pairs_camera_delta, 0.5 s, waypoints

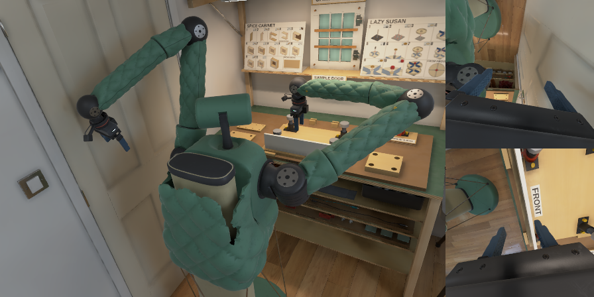R 392 -120 1563, 14 85 51, 54 -50 68, 60. L -434 -21 1251, 20 61 77, -82 -33 47, 110. Base. Camera 991, -14 -85 -51

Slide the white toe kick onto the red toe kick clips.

done
